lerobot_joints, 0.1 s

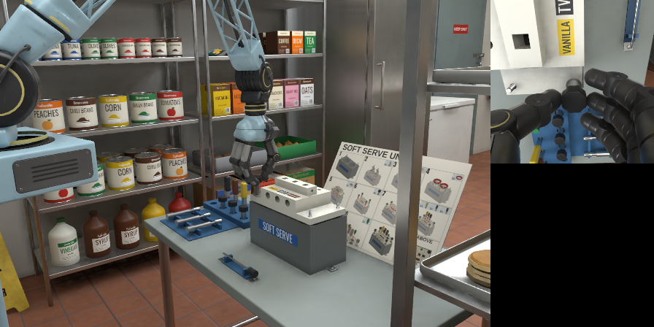R joints 24 41 21 111 -26 33 -148, 672 -74 204, 0 0 -100, -96 29 0, 29, tips 0 -25 176, 30 22 178, 0 27 178, -30 22 178. Torso joints 615. Base. Camera -203 -892 527, 69 68 -23, 70 -72 -3
{"j1.pos": 23.8, "j2.pos": 40.5, "j3.pos": 21.5, "j4.pos": 111.0, "j5.pos": -25.9, "j6.pos": 33.2, "j7.pos": -148.0, "grip.pos": 19, "thumb_x.pos": 0.0, "thumb_y.pos": -24.5, "thumb_z.pos": 175.9, "index_x.pos": 30.3, "index_y.pos": 22.3, "index_z.pos": 177.8, "middle_x.pos": 0.0, "middle_y.pos": 27.3, "middle_z.pos": 177.8, "ring_x.pos": -30.3, "ring_y.pos": 22.1, "ring_z.pos": 177.8, "t1.pos": 615.5, "forward.pos": 0.0, "left.pos": 0.0, "turn_left.pos": 0.0}

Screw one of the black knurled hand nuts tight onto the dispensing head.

{"j1.pos": 23.8, "j2.pos": 40.5, "j3.pos": 21.4, "j4.pos": 111.0, "j5.pos": -25.8, "j6.pos": 33.1, "j7.pos": -147.8, "grip.pos": 7, "thumb_x.pos": 0.0, "thumb_y.pos": -9.5, "thumb_z.pos": 170.9, "index_x.pos": 30.3, "index_y.pos": 16.3, "index_z.pos": 175.9, "middle_x.pos": 0.0, "middle_y.pos": 15.3, "middle_z.pos": 175.8, "ring_x.pos": -30.3, "ring_y.pos": 16.1, "ring_z.pos": 175.8, "t1.pos": 615.4, "forward.pos": 0.1, "left.pos": 0.0, "turn_left.pos": 0.0}
